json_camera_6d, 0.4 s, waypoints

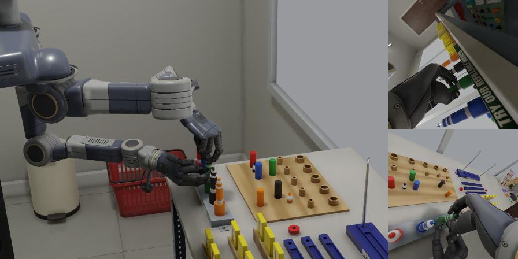R 39 75 1747, 4 91 40, 86 18 -47, 10, tips 15 34 124, 24 59 126, 6 59 125, -10 43 56, -22 42 51. L 36 124 1767, 100 -2 8, -8 -40 91, 12, tips 15 -33 125, 24 -60 125, 6 -61 125, -10 -43 56, -22 -42 51. Base. Camera 905, -4 -91 -41
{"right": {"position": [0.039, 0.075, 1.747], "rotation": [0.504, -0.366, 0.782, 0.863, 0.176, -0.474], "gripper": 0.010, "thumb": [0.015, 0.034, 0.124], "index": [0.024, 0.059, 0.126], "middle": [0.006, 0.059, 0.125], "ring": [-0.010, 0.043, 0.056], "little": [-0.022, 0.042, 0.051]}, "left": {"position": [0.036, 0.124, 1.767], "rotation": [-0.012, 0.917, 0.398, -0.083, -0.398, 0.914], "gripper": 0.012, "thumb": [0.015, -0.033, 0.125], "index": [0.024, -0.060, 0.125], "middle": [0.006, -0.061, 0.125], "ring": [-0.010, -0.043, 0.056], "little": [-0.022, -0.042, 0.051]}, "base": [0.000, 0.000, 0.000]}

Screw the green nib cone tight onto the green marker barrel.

{"right": {"position": [0.038, 0.075, 1.745], "rotation": [-0.238, -0.387, 0.891, 0.970, -0.129, 0.203], "gripper": 0.017, "thumb": [0.015, 0.031, 0.124], "index": [0.024, 0.064, 0.126], "middle": [0.006, 0.063, 0.125], "ring": [-0.010, 0.043, 0.057], "little": [-0.021, 0.042, 0.051]}, "left": {"position": [0.036, 0.125, 1.767], "rotation": [-0.011, 0.917, 0.399, -0.083, -0.399, 0.913], "gripper": 0.000, "thumb": [0.017, -0.051, 0.118], "index": [0.021, -0.048, 0.121], "middle": [0.006, -0.053, 0.121], "ring": [-0.010, -0.043, 0.056], "little": [-0.021, -0.041, 0.051]}, "base": [0.000, 0.000, 0.000]}
